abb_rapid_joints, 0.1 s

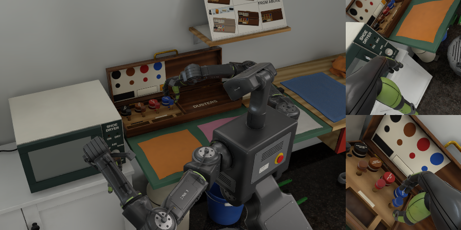R joints 98 24 -81 100 -124 88 -107, 549 -36 112, 15 0 -99, 99 1 15, 47, tips 15 16 124, 24 78 125, 7 78 125, -10 41 66, -21 39 59. L joints 91 114 -63 110 123 -93 -41, 236 473 122, -7 6 -100, -70 71 9, 96, tips 15 12 123, 21 -106 124, 4 -106 125, -13 -107 122, -28 -104 102. Torso joints 278. Base. Camera -645 920 1056, 64 -52 -57, -63 -78 0
T_ROB_R: MoveAbsJ [98.2,24.0,-81.1,99.8,-124.3,88.1,-107.2], vmax, fine, tool0;
T_ROB_R: g_MoveTo 47.1;
T_ROB_R: Set_thumb [15.1,15.9,124.5];
T_ROB_R: Set_index [24.2,77.6,125.3];
T_ROB_R: Set_middle [6.6,78.3,125.3];
T_ROB_R: Set_ring [-10.2,40.6,65.6];
T_ROB_R: Set_little [-21.3,39.4,59.4];
T_ROB_L: MoveAbsJ [90.5,114.3,-62.6,110.0,123.2,-93.2,-41.5], vmax, fine, tool0;
T_ROB_L: g_MoveTo 96.0;
T_ROB_L: Set_thumb [15.1,12.0,123.1];
T_ROB_L: Set_index [21.1,-105.7,124.2];
T_ROB_L: Set_middle [4.0,-106.2,125.3];
T_ROB_L: Set_ring [-12.5,-106.9,121.5];
T_ROB_L: Set_little [-28.1,-104.4,102.2];
Set_torso [278.4];
Set_base [0.0,0.0,0.0];

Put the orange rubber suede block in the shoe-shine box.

T_ROB_R: MoveAbsJ [98.1,31.7,-81.2,107.5,-125.6,89.2,-105.2], vmax, fine, tool0;
T_ROB_R: Set_thumb [14.8,15.1,124.7];
T_ROB_R: Set_index [24.2,78.5,124.8];
T_ROB_R: Set_middle [6.5,78.6,125.5];
T_ROB_R: Set_ring [-10.3,40.5,65.1];
T_ROB_R: Set_little [-21.6,39.5,58.8];
T_ROB_L: MoveAbsJ [90.5,114.3,-62.7,110.0,123.2,-93.2,-41.6], vmax, fine, tool0;
Set_base [-0.1,0.0,0.0];
